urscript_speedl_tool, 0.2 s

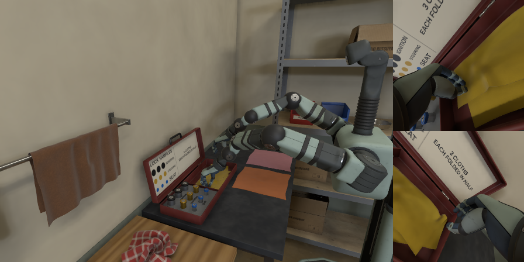R 115 504 1178, -7 100 2, -90 -7 42, 26, tips 12 20 105, 18 59 105, 3 58 105, -11 59 103. L 48 597 1001, 0 100 -1, 98 0 -22, 1, tips 13 -33 105, 17 -47 106, 3 -47 105, -10 -47 102. Base. Camera 616, -1 30 95, 100 2 0

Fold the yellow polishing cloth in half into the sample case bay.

speedl(in_tool([0.000, 0.000, 0.000, 0.00, 0.00, 0.00]), a=5) # right
rq_move(172) # right
set_thumb([0.000, 0.000, 0.000]) # right
set_index([0.000, 0.000, 0.000]) # right
set_middle([0.000, 0.000, 0.000]) # right
set_ring([0.000, 0.000, 0.000]) # right
speedl(in_tool([0.001, 0.006, 0.000, -0.01, -0.01, -0.03]), a=5) # left
rq_move(241) # left
set_thumb([0.000, 0.000, 0.000]) # left
set_index([0.000, 0.000, 0.000]) # left
set_middle([0.000, 0.000, 0.000]) # left
set_ring([0.000, 0.000, 0.000]) # left
set_base([0.000, 0.000, 0.00])
